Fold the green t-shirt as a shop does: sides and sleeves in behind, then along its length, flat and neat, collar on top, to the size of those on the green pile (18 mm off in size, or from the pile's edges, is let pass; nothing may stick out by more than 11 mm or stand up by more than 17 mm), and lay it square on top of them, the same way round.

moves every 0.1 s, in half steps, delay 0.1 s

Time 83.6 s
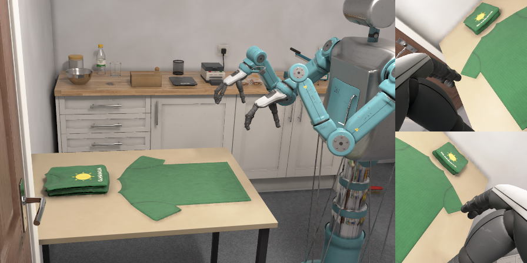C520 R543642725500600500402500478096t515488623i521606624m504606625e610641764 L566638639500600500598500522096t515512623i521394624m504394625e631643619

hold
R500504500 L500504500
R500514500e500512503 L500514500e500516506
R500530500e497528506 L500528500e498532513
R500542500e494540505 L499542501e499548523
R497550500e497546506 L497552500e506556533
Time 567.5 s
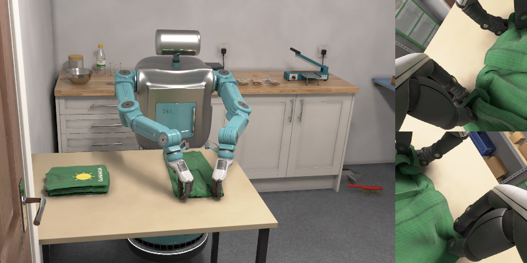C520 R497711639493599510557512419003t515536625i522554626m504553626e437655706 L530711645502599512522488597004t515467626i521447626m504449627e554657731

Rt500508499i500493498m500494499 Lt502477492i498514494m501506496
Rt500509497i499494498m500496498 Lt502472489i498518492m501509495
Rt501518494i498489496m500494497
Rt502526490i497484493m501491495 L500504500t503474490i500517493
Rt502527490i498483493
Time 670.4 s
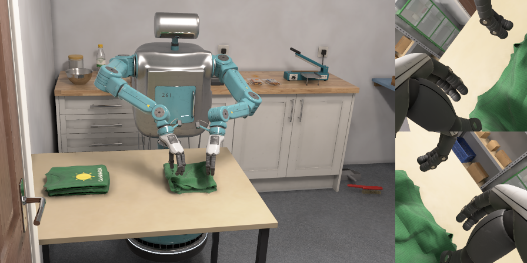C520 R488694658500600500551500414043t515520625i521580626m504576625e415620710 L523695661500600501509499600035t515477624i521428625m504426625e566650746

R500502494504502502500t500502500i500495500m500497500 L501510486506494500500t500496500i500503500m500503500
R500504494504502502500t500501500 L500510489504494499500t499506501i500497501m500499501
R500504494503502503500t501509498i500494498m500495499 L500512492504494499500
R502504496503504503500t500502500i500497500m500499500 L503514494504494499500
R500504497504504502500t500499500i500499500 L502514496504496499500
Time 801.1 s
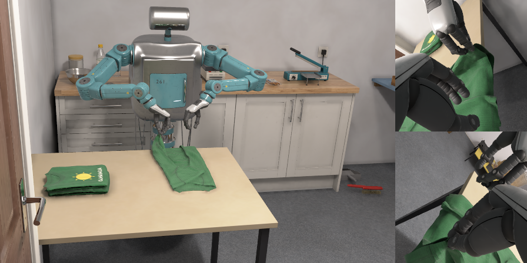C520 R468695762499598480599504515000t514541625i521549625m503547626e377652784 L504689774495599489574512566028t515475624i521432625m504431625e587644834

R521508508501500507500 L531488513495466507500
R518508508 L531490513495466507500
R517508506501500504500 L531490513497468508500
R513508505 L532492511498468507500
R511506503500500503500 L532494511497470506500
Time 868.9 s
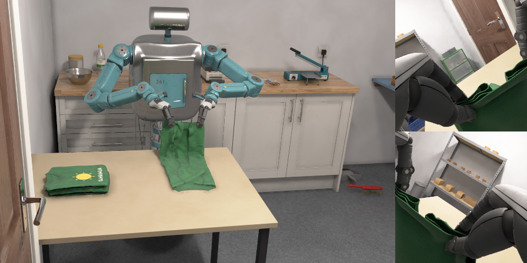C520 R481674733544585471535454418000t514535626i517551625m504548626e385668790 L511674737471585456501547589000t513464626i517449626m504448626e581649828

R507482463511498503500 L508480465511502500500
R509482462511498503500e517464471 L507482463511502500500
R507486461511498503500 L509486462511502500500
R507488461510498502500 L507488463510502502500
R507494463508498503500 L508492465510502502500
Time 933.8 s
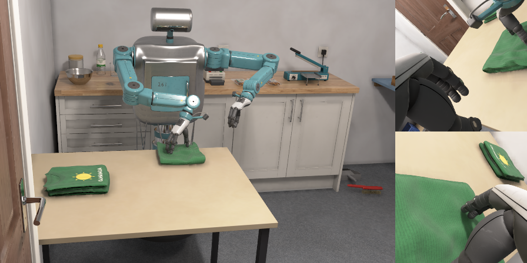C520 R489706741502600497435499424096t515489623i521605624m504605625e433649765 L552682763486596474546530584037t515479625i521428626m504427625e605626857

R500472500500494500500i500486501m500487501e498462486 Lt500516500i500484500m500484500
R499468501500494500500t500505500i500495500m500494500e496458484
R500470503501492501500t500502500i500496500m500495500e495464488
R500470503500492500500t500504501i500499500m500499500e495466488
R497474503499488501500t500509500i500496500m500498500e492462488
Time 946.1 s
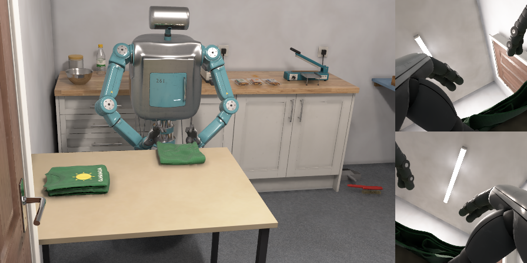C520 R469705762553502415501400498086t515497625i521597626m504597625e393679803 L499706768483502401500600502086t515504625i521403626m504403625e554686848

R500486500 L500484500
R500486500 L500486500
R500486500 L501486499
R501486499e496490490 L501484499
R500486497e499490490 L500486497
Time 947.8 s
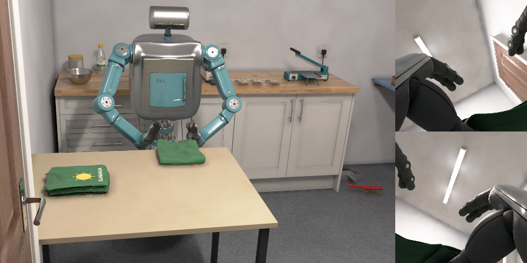C520 R470700760553502415501400499086t515496625i521597626m504597625e391676800 L499700765483502401500600502086t515504625i521403626m504403625e557684847

R502498493 L500498489
R502498493 L500498492
L500500492
R502500496
hold
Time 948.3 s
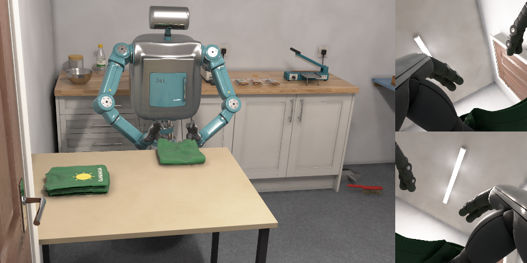C520 R470700759553502415501400499086t515496625i521597626m504597625e392675800 L499700763483502401500600502086t515504625i521403626m504403625e556684846

L501498499
hold
L500500500
hold
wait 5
R500500500506500503500t500504500i500496500m500495500 L500502511t500496500i500504500m500505500
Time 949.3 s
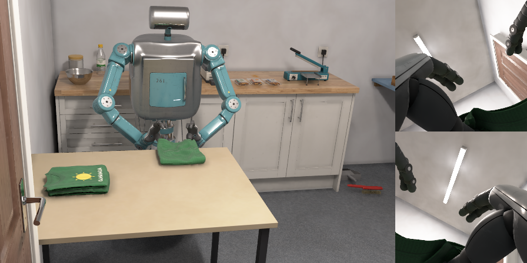C520 R471700759553502415501400499086t515496625i521597626m504597625e392675799 L499700763483502401500600502086t515504625i521403626m504403625e556684846

R500502500511500506500 L498506521
R500502500511500506500t500504500i500496500m500495500 L498508524i500504500m500505500e505502506
R499504499t500504500i500496500m500495500 L498508518t500497500i500503500m500503500
R500506497503500503500t500504500i500496500m500495500 L498508513t500497500i500503500
R501506499t500504500i500496500m500495500 L500508511t500501500i500499500
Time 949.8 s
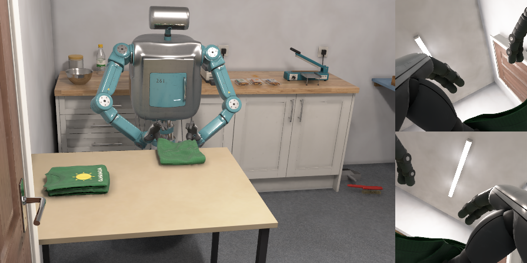C520 R470701758553509416505400492074t515502625i521591626m504590625e389674799 L499701767483502401500600502076t515499625i521408626m504409625e557685847

R501506501501500501500t500504500i500496500m500495500 L501508507t500496500i500502500m500503500
R501506501503500500500t500504500i500496500m500495500 L501508501t500499500i500501500m500501500
R500506500504500502500t500504500i500496500m500495500 L500510500t500498500m500501500
R499506499t500504500i500496500m500495500 L500512500t500491500i500506500m500504500
R499506499501500501500t500504500i500496500m500495500 L500516500t500500499i500500499m500501500
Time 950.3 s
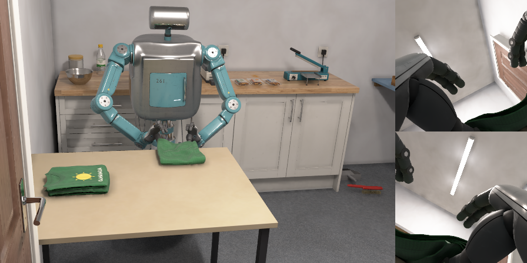C520 R471702758553512416506401490061t515508625i521585626m504583625e389675799 L499703768483502401500600502071t515497625i521410626m504411625e556685848

R500506500501500501500t500504500i500496500m500495500 L501516499i500499500m500498500
R501506501503500503500t500504500i500495500m500495500 L501518499t500504500i500497500
R500506500t500504500i500495500m500495500 L501516499
R500506500503500500500t500504500i500495500m500495500 L501516499
R500506500503500500500t500504500i500495500m500495500 L503516500
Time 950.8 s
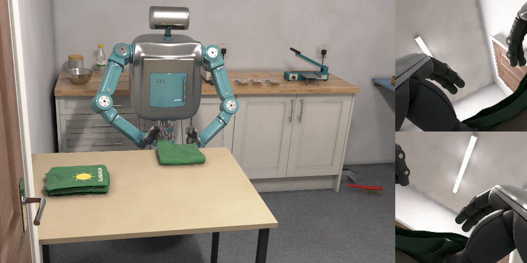C520 R471704758552514416508401488048t516513625i521578626m504575625e389675800 L500708768483502401500600502072t515497625i521410626m504410625e553687848

R500504500503500503500t500504500i500495500m500495500 L503518500
R500504500503500503500t500505500i500494500m500495500 L501518499
R499506501t500505500i500494500m500495500 L501518499
R499506501503500500500t500505500i500494500m500495500 L501518499
R500506500503500503500t500505500i500494500m500495500 L501516499
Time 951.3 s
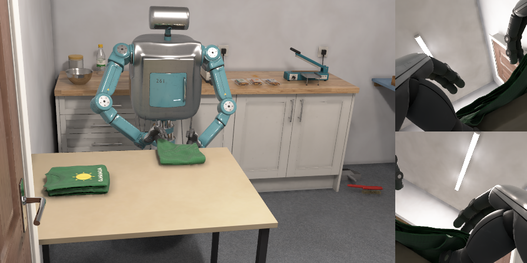C520 R471705759552517416509401486034t516520625i521569626m504567625e389675800 L500712768483502401500600502072t515497625i521410626m504410625e549688847

R500506500503500503500t499505500i500494500m500495500 L501512499
Rt499506500i500494500m500495500 L503508497
R499504501503500500500t500506500i500494500m500495500 L506506497
R499506501504500502500t500506500i500494500m500495500 L510504496
R500506500t500506500i500494500m500495500 L513500496
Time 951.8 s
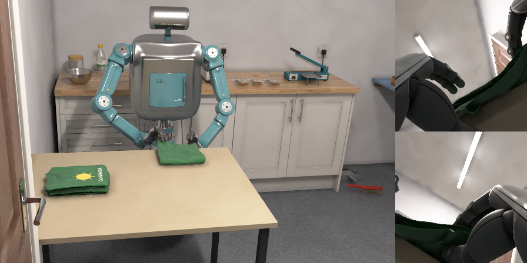C520 R470707759552520417510402483017t515527625i521560626m504559625e388675800 L501715767483502401500600502072t515497625i521410626m504410625e548688847

R500506500501500501500t500506500i500493500m500495500 L510498496
R499506501501500501500t500506500i500493500m500495500 L504496499
R500506503503500503500t500507500i500493499m500494500 L500492503
Rt500508499i500492498m500494499 L500486506
R500502500504500502500t500505499m500494499 L500484506
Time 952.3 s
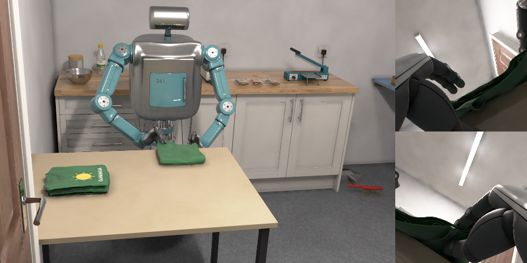C520 R470708759552522417512402481006t515532626i521553626m504552626e388675800 L502714767483502401500600502072t515497625i521410626m504410625e550688847

Rt500513496i499492497m500496498 L500484506
Rt501520494i498488496m500494497 L498484504
Rt502526491i498485494m500493496 L500486503
L500486503
Ri499485494m501493496 L500486503
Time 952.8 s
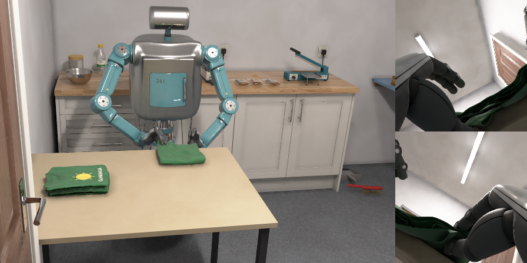C520 R470709759551524418512403480003t515532626i521550626m504551626e388675800 L502710768483502401500600502072t515497625i521410626m504410625e554686848

L499484501
L499486501
L500486500
L500486500
L500486500
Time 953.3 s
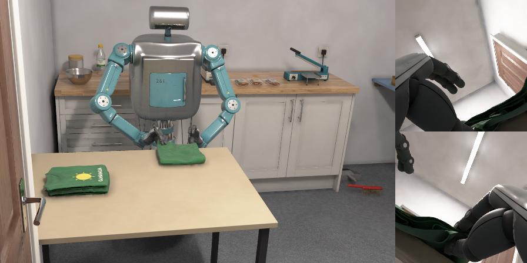C520 R470709759551524418512403480003t515532626i520550626m505551626e388675800 L502706768483502401500600502072t515497625i521410626m504410625e557685849

L500486500
L500486500
L500486500
hold
L500496500
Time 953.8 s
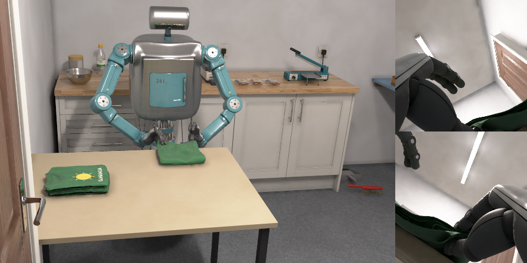C520 R470709759551524418512403480003t515532626i520550626m505551626e388675800 L502702769483502401500600502072t515497625i521410626m504410625e559684849

hold
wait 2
L500502500t500496500i500505500m500506500
L500504500499500501500t500490500i500511500m500511500
L501504501497500500500t500489500i500511500m500512500
L501506501497500500500t500490500i500506500m500505500
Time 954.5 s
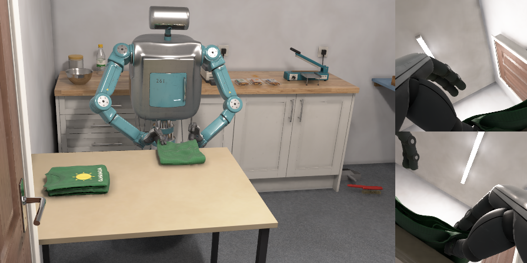C520 R470709759551524418512403480003t515532626i520550626m505551626e388675800 L502703769483501401500600501054t515489625i521420626m504419625e558685849

L501506501t500497500i500505500m500505500
L499506501499500501500t500497500
L499504501497500500500t500497500
L500504500497500500500i500502500
L500506500497500500500t500491499i500507499m500503500
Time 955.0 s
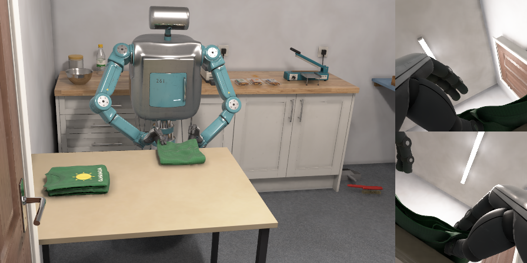C520 R470709759551524418512403480003t515532626i520550626m505551626e388675800 L502704769483499401500600499043t515483625i521425626m504424625e557685848

L500506500t500499500i500500499m500501500
L500504500499500501500i500498500
L500504497499500501500m500499500
L500502494
L500500492
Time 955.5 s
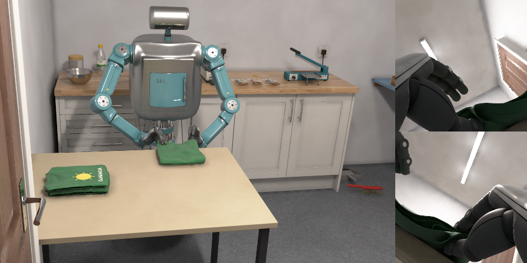C520 R470709759551524418512403480003t515532626i520550626m505551626e388675800 L502705768483497401499600497042t515481625i521425625m504425625e555686848

hold
L500500494
L500500494
L499500493
L500500494
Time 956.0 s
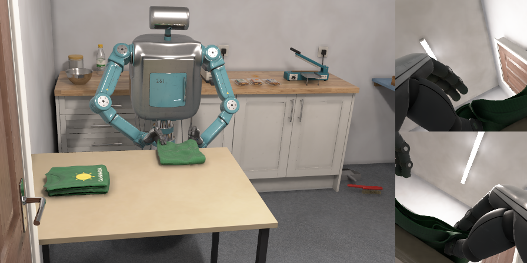C520 R470709759551524418512403480003t515532626i520550626m505551626e388675800 L502705767483497401499600497042t515482625i521425625m504425625e554686847

L500500494
L500500494
L500500494
hold
hold
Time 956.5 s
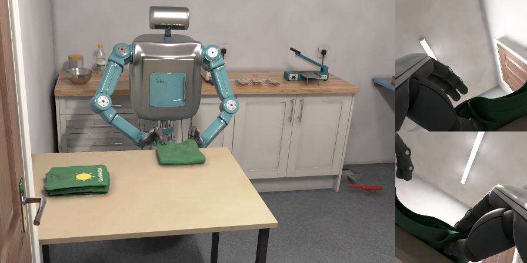C520 R470709759551524418512403480003t515532626i520550626m505551626e388675800 L502705765483497401499600497042t515482625i521425625m504425625e554686846

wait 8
L499502499503500500500t500497500i500501500m500501500
L499504499504500499500t500493500i500505500m500505500
L501504499507500499500
L501506499507500499500t500494500i500505500m500505500
L500506497507500499500t500495500i500505500m500505500
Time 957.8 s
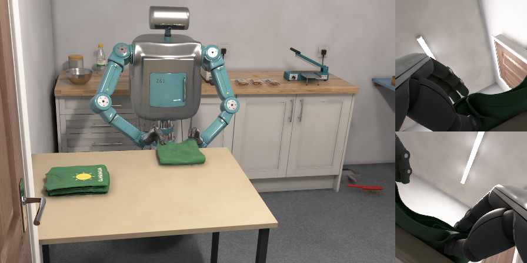C520 R470709759551524418512403480003t515532626i520550626m505551626e388675800 L502706765483502401500600502030t515475625i521430625m504430625e555685847

L499504499507500499500t500495500i500505500m500505500
L500504500509500498500t500495500i500505500m500505500
L500506500507500499500t499495500i500505500m500505500
L500506500507500499500t499495500i500505500m500505500
L499504499507500499500t500495500i500505500m500505500
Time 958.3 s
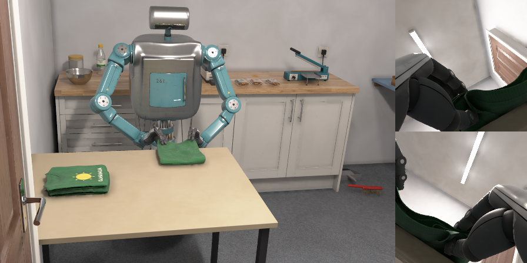C520 R470709759551524418512403480003t515532626i520550626m505551626e388675800 L502708765483508402501600508015t515467625i521437625m504438625e557685848

L500504500507500499500t500494500i500505500m500505500
L500504500507500499500t500494500i500505500m500505500
L500504500507500499500t500494500i500506500m500505500
L501502499507500499500t500493500i500506500m500505500
L501502499507500499500t500491499i500507499m500506499
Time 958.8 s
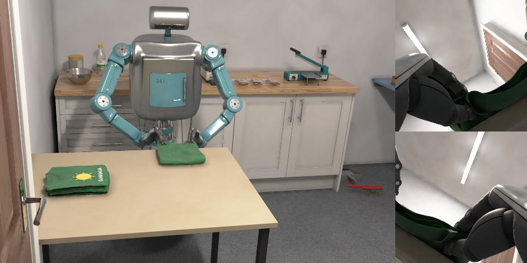C520 R470709759551524418512403480003t515532626i520550626m505551626e388675800 L502709765484515403503599515004t515463626i521444626m504444626e559684849

L500498500507500499500t500495498i500508498m500507499
L499498499507500499500t500496498i500506499m500507499
L499498499507500499500t501491497i499505498m500503498
L500500500509500498500t501482495i499509497m500504497
L500498500507500499500t502475492i498512495m501506496
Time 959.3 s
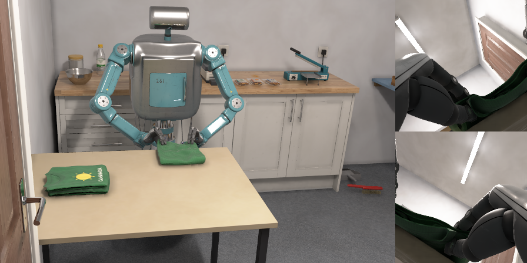C520 R470709759551524418512403480003t515532626i520550626m505551626e388675800 L502709765484522404504598522002t515463626i521446626m504446626e561683850

Lt503473491i498514494m501508496
hold
hold
Li500515494
hold
L501500499
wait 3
R500492497503500500500 L500492500503500500500
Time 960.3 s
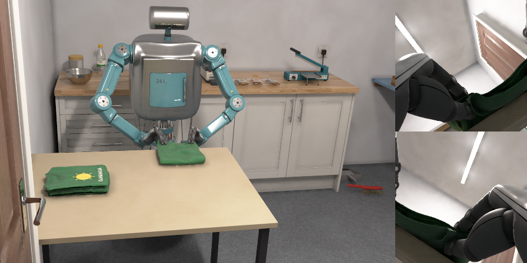C520 R470709759551524418512403480003t515532626i520550626m505551626e388675800 L502709765484523404504597523001t514461626i520445626m504445627e562683850

R500486497504500502500 L501486501506500500500
R500482497506500503500e489482488 L500482500507500502500
R500480497507500502500 L501482499507500502500
R500480497507500502500 L500480497507500502500
R500480497507500502500 L500478497507500502500
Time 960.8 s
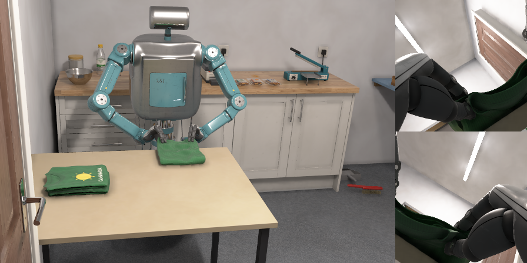C520 R470705758551528419514404475003t515532626i520550626m505551626e385671798 L503705765484528405503596528001t514462626i520446626m504445627e565681851

R502478496508500500500 L500476497508500503500
R500476494508500500500 L502476496510500502500e517486498
R502474496510500502500 L502476496510500502500e519486496
R500472494510500502500 L502474496510500502500
R500472494510500502500 L502472496510500502500
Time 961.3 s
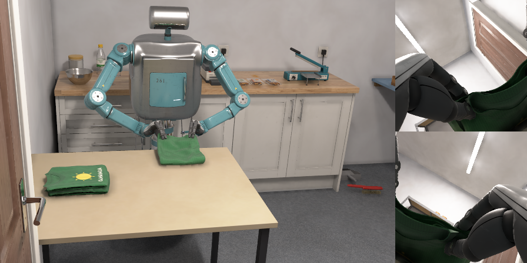C520 R471699757551536421515407467003t515532626i520550625m505550626e380667796 L503699764483536408501593536001t514462626i520446626m504445627e570678851

R500470494510500502500 L500472494510500502500
R502472496511500503500 L502472493511500503500
R502470493511500503500 L502470493511500503500
R502470493513500502500e488474487 L502470493513500502500
R502470493513500502500 L502470490513500502500
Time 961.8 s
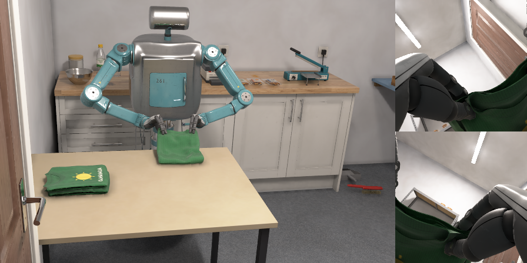C520 R471692756550544425517411458003t515532626i520550625m505550626e377662794 L503692762482544412499589545001t514462626i520446626m504445627e573675851

R502470490514500503500 L503468489514500503500
R503468489514500503500 L503468489514500503500
R503466486514500503500 L505466487514500503500
R505468485514500503500 L503468486514500503500
R505468485515500502500 L505468485514500503500
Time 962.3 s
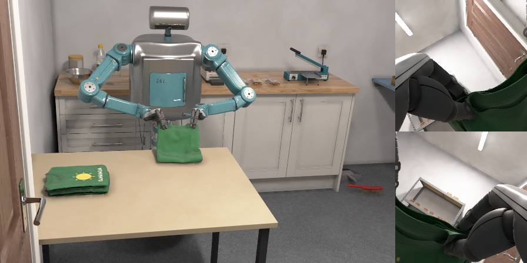C520 R471684753548555432519417447003t515532626i520550625m505550626e374655791 L504684760481555418497583556001t514462626i520446626m504445627e576671848

R505468485515500502500e496466484 L505468485515500502500e512472475
R503466483514500503500 L505468485515500502500e512468472
R505468485515500505500 L506468483515500502500
R505468485517500503500 L506468483517500503500
R506468483515500502500 L506466483517500503500
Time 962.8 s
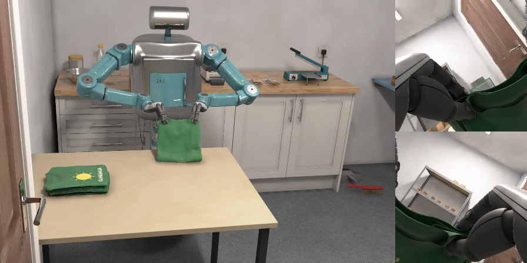C520 R473676749547565440521426436003t515532626i520550625m505550626e373647788 L505677756480565427496574567001t514462626i520446626m504446627e579663842

R505468485515500502500 L505468485517498503500
R505468485517500503500 L505470485515500505500
R503468486515500505500 L505470487514500503500
R505468487515500505500 L505470487515500502500
R506470486515500502500e505460487 L506470486517500503500
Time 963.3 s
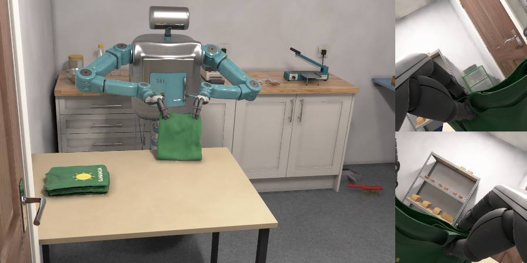C520 R474669746545574450523436427003t515532626i520550625m505550625e374639785 L506669752478574436493564577001t514462626i520446626m504446627e580656836

R508470488515500502500 L506470486517500503500
R506472489514502503500 L508472488515500502500
R506472489514502503500 L508472488514502503500e505462482
R506472489514502503500 L508474488514502503500e503462483
R506474489514502503500 L508474488514502503500e503464486
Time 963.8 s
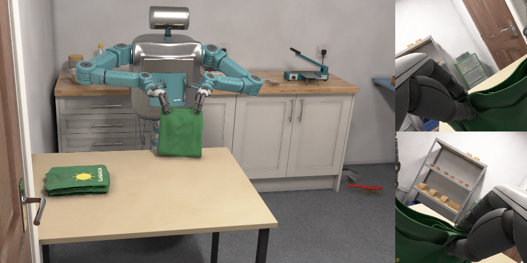C520 R475662743543581460524447418003t514532626i520550625m505550625e376630782 L508662749475581448492552585001t514462626i520446626m504446627e581647831

R506476492515502502500 L506474489514502503500
R506476492515500502500 L506476489514502503500
R506476492514500503500 L506478489513502502500
R506478492511502503500 L507478490513502502500
R506480492511502503500 L507478490513502502500
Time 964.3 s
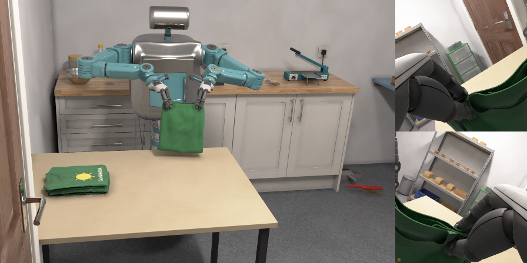C520 R477656741540587471524459412003t514532626i520549625m505550625e378623780 L509656747472587458493541591001t514462626i520446626m504446627e582640828

R506480492513502502500 L507480490513500502500
R506480495511502500500 L506482492510500502500
R506482495510502502500 L505482493510502502500
R503484494510502502500 L505484493510502502500
R503486494510502502500 L505484493510502502500
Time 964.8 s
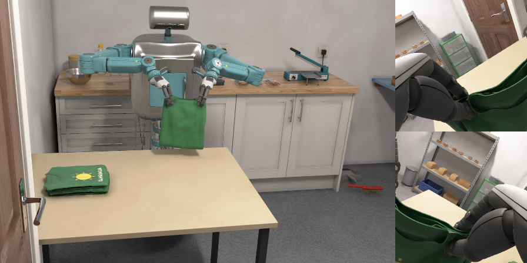C520 R478651740538590479523468408003t514532626i520549625m505550625e381619779 L511651745470590468494532595001t514462626i520446626m504446627e581635825

R504486496508502500500 L505486493508502500500
R506488497507500502500 L503486494507502502500
R503492497
L501498499
hold
